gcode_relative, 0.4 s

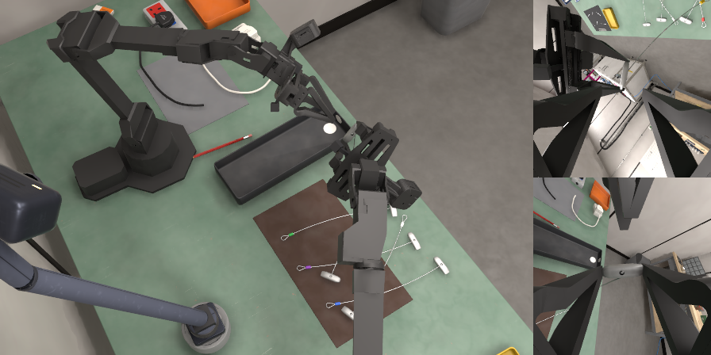R 394 102 339, 39 80 -45, 68 8 73, 44. L 370 150 371, 52 -73 -44, 43 67 -60, 46. Camera 28 -349 1217, 18 45 -87, 89 -46 -5

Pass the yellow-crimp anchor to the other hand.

T1 G91 G1 X0.0 Y0.0 Z0.0 A0.0 B0.0 C0.0 S33.8
T2 G91 G1 X1.5 Y-1.2 Z-0.7 A-0.1 B-0.4 C0.0 S40.1
